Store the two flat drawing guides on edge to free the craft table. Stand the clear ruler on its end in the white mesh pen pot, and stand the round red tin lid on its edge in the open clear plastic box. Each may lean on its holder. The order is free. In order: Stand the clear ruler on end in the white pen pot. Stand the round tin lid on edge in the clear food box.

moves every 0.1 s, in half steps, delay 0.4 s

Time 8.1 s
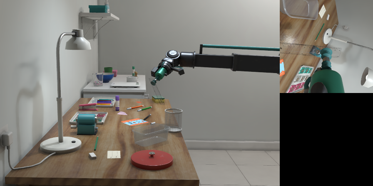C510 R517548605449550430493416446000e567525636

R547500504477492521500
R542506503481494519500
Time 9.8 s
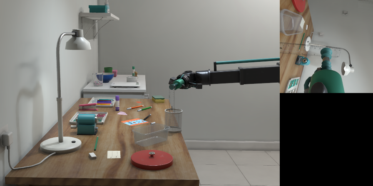C510 R537555606448508415525406475000e586548643

R500532500
R500524500
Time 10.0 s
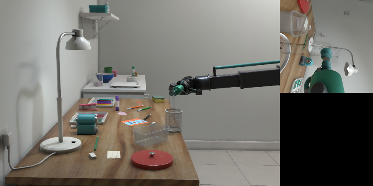C510 R537562607448508415525406475000e586554643

R500514500
R500506500
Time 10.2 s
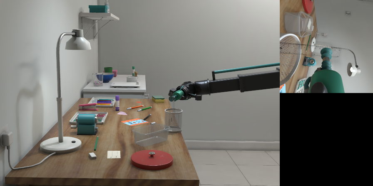C510 R537568607448508415525406475000e586559643

hold
hold
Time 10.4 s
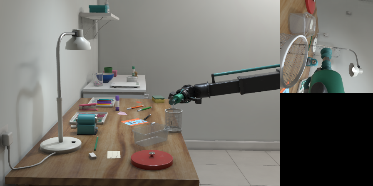C510 R537571607448508415525406475000e586562643

R500502500500500500530
hold
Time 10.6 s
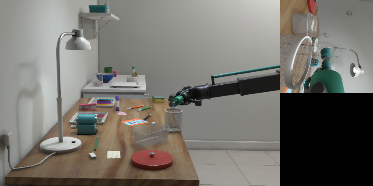C510 R537573607448509415525406475000e586564643

hold
hold
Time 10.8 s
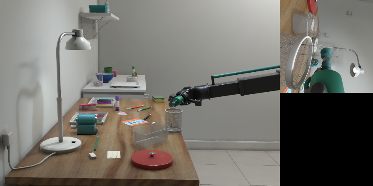C510 R537573607448509415525406475000e586564643

hold
hold
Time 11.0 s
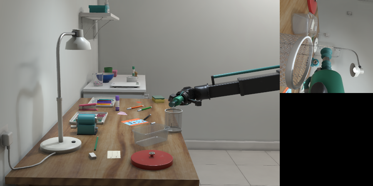C510 R537573606448508415525406475000e586564643

R506496506
R514490512
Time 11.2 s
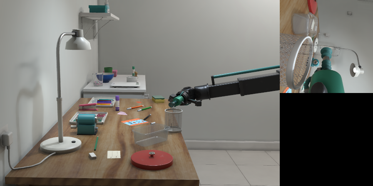C510 R537573606448509415525406475040e586564643

R531484498505498497500
R549480466512496497500
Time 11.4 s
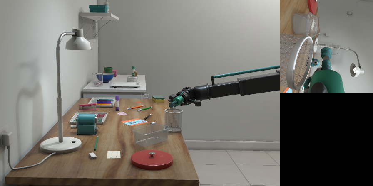C510 R537573606448509415525406475040e586564643

R551482437520492495500
R536488425528490492500
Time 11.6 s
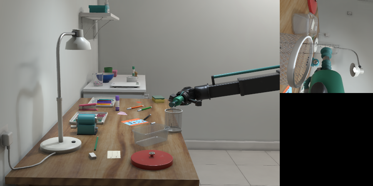C510 R537573607448509415525406475040e587564643

R515492424534490491500
R501494420536488490500
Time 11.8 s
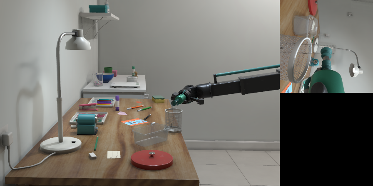C510 R541571607449511415524407473040e589562644

R490496422536488490500
R483498424534488491500
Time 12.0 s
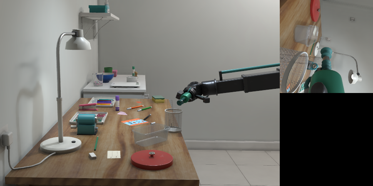C510 R546570601451516414524408469040e594557638

R476498426534488491500
R475498427534488491500
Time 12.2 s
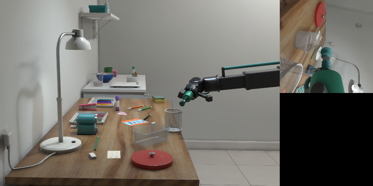C510 R548569591456531416522413456040e594552631

R472498426534488491500
R470500427534488491500
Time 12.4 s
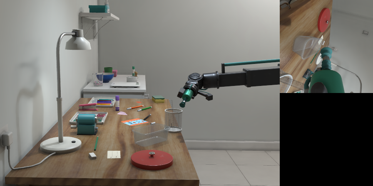C510 R547568583461544419522419446040e591546623

R468500428534488491500
R467502429534488491500
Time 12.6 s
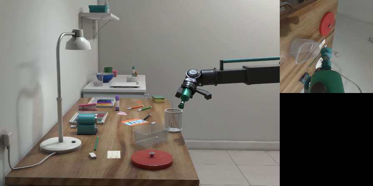C510 R544568575466554423522425437040e587542614

R464502428537488492500
R461504430537488492500
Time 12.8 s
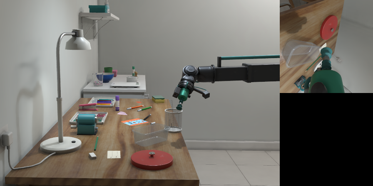C510 R541568567471565429522433429040e582537605

R456506435534488491500
R451510438534490491500
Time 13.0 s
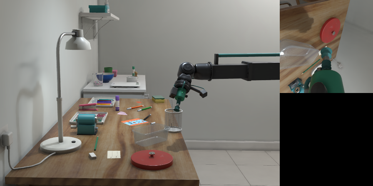C510 R539568562475572435523439424040e576533596

R447512443534490491500
R445514447534488491500
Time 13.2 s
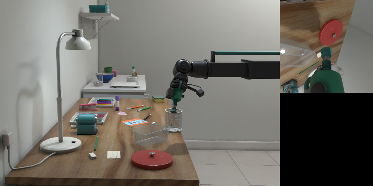C510 R535568554479580444525449418040e570530585

R440520454534488491500
R440526462534488491500
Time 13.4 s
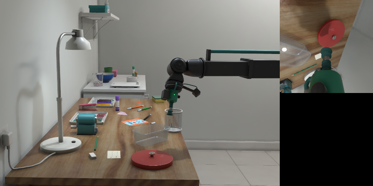C510 R529569546485589456528461412040e563527575

R442540465534488491500
R445560470533490492500
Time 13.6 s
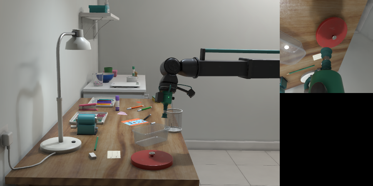C510 R524571540490594468530472409040e555526564

R458572476525492495500
R476574487512496497500
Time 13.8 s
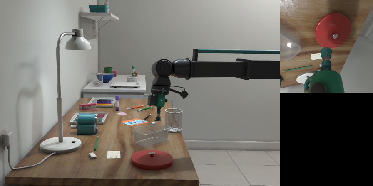C510 R517573535494598479533482407040e546526555

R490560495504498500500
R497542499
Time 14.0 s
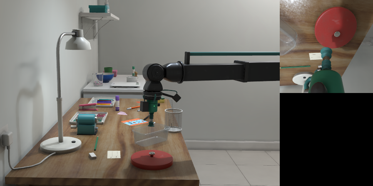C510 R511578531498600491537493407040e538528545

R500524500
hold
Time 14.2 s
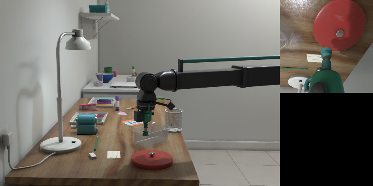C510 R507586529500600499539499408040e532535539

hold
hold
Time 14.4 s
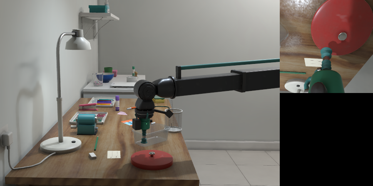C510 R507592529500600500540500408040e530541537

R500504500
R499510498
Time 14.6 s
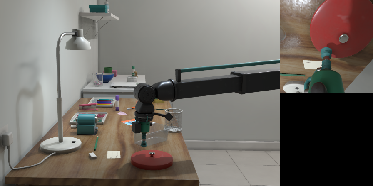C510 R506594529500600500540500408040e530544537

R499518498
R500522500
R500522500
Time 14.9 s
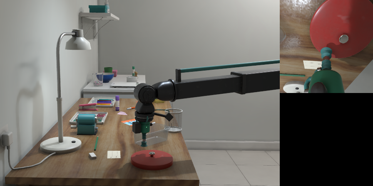C510 R507594529500600500540500408040e530544537

R500520500
R500518500
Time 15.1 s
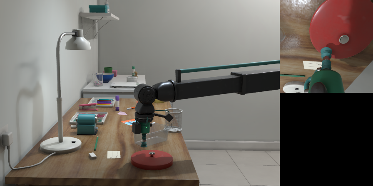C510 R506595529500600500540500408040e530545537

R500516500
R500510500
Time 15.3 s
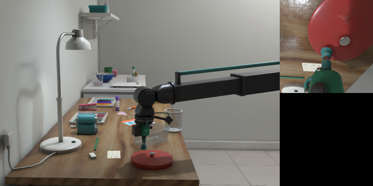C510 R506597529500600500540500408040e530547537

R500506500
hold
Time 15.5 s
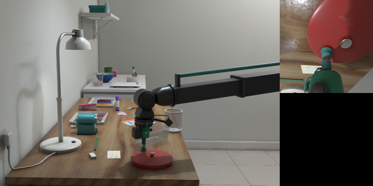C510 R506599529500600500540500408040e530549537

R500502500500500500460
hold
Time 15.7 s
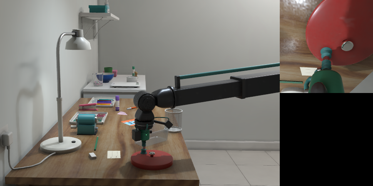C510 R506601529500600500540500408040e530551537

hold
hold
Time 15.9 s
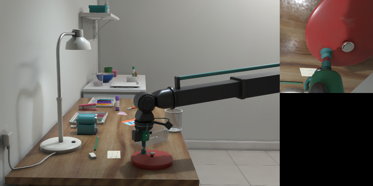C510 R506602529500600500540500408040e530551537

hold
hold
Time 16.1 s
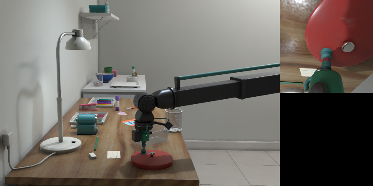C510 R506602529500600500540500408040e530551537

hold
hold
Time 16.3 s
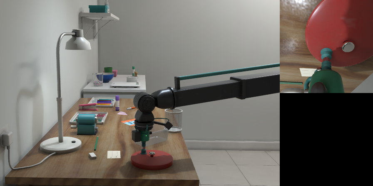C510 R506602529500600500540500408040e530551537

R500488500
R501468502504500502500
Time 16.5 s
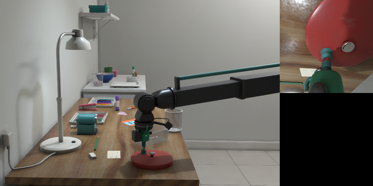C510 R506602529500600500540500408000e530551537

R500438504510500508500
R502414511515500514500
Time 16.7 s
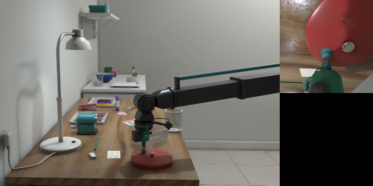C510 R506602529500600500540500408000e530551537

R502404520521500520500
R503408528525500522500
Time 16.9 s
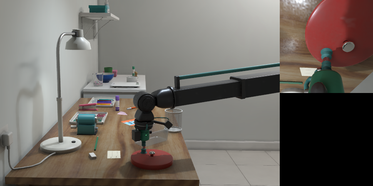C510 R506600529500600500540500408000e530551537

R501416537527500526500
R499428545527502526500
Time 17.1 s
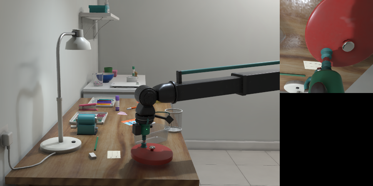C510 R506596529498600503540503408000e531545536

R500438551527502526500
R501448553527500526500
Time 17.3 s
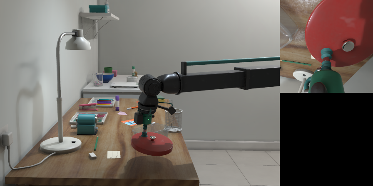C510 R507583532489599512539516409000e534537535

R503456552527500526500
R505462551529500525500
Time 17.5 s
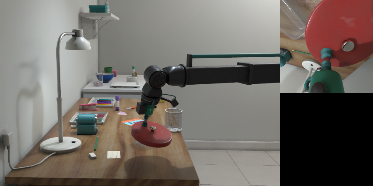C510 R507577534482597519538524411000e539530534

R507470550528500523500
R508474549526500524500
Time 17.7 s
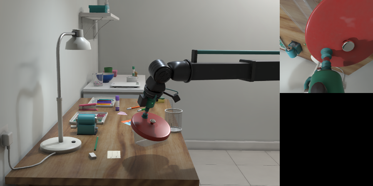C510 R507569541471591530533539414000e543526535

R508476549527500526500
R509478546527500526500
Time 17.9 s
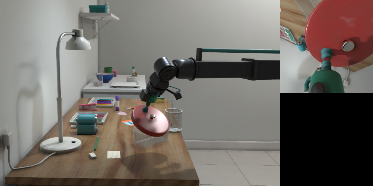C510 R507565545465586537530548417000e547524536

R511482545527500526500
R511484545527500526500
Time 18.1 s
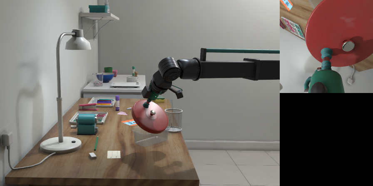C510 R508561552456577547524560424000e551525537

R511488545526500524500
R511492545526502524500
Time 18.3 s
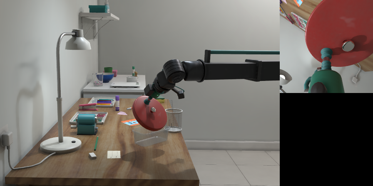C510 R508559557450568554518569430000e555526539

R509498546524500521500
R506502545518500515500
